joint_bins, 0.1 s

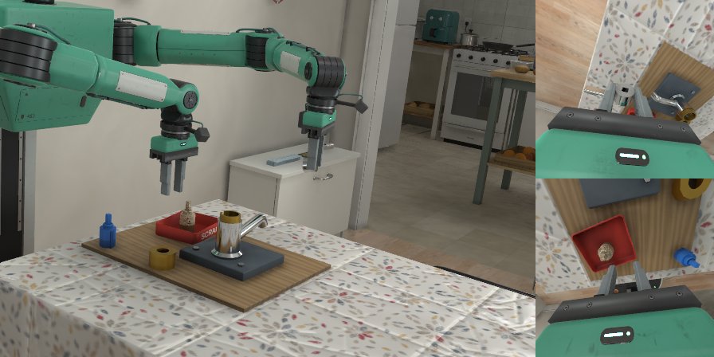R joints 96 14 -105 101 -87 76 -96, 512 29 121, 0 0 -100, 4 -100 0, 32. L joints 95 32 -95 67 95 -90 -129, 738 255 201, 0 0 -100, 29 -96 0, 33. Torso joints 568. Base. Camera 1609 -1141 595, -56 79 -26, 79 60 10

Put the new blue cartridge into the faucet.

129 139 126 138 127 127 127 74 128 128 128 128 128 128 128 0 128 128 128 128
